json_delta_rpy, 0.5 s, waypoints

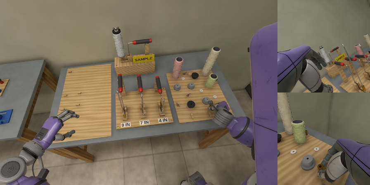R 358 -364 48, 48 -4 -88, -8 -100 0, 3, tips 15 32 124, 16 58 126, 7 44 69, -10 40 61. L 550 335 312, 27 -53 -81, -58 58 -57, 51, tips 15 -14 124, 24 -80 125, 6 -79 125, -10 -40 66. Base. Camera 212 189 861, 49 -24 -84, -51 -86 -6

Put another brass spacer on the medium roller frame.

{"right": {"position": {"x": 54.5, "y": 53.8, "z": 89.4}, "rotation": {"roll": -0.1, "pitch": 0.0, "yaw": 21.7}, "grip": 0.00, "thumb": {"thumb_x": 0.8, "thumb_y": 5.1, "thumb_z": -1.1}, "index": {"index_x": 0.8, "index_y": -5.0, "index_z": -1.4}, "middle": {"middle_x": 0.0, "middle_y": 0.0, "middle_z": -1.8}, "ring": {"ring_x": 0.0, "ring_y": 1.0, "ring_z": -1.1}}, "left": {"position": {"x": -0.2, "y": 0.0, "z": 0.3}, "thumb": {"thumb_x": 0.0, "thumb_y": -0.1, "thumb_z": 0.0}, "ring": {"ring_x": 0.0, "ring_y": 0.0, "ring_z": 0.1}}, "base": {"forward": 0.2, "left": 0.1, "turn_left": 0.0}}
